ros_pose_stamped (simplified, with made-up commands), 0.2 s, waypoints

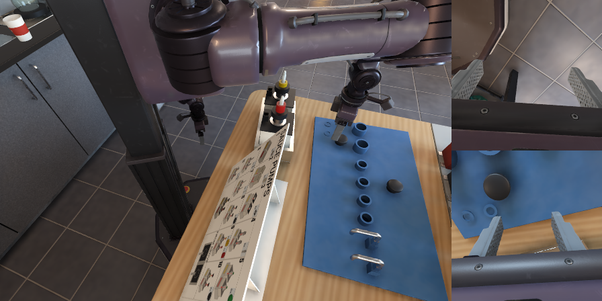R 503 -63 888, -1 -1 -100, -60 -80 1, 62. L 61 330 544, 0 0 -100, 0 100 0, 110. Base. Camera 58 -538 1478, 9 62 -78, 98 -19 -3
right_pose: {position: {x: 0.5026, y: -0.0632, z: 0.8876}, orientation: {x: 0.949, y: -0.315, z: -0.003, w: 0.004}}
right_gripper: {position: 0.0617}
left_pose: {position: {x: 0.0606, y: 0.3303, z: 0.5436}, orientation: {x: 0.000, y: -1.000, z: 0.000, w: 0.001}}
left_gripper: {position: 0.1100}
base: {forward: 0.0000, left: 0.0000, turn_left: 0.000}

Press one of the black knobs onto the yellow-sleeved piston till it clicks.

right_pose: {position: {x: 0.5417, y: -0.0490, z: 0.8604}, orientation: {x: 0.949, y: -0.314, z: 0.002, w: 0.001}}
left_pose: {position: {x: 0.0602, y: 0.3303, z: 0.5435}, orientation: {x: 0.000, y: -1.000, z: 0.000, w: 0.000}}
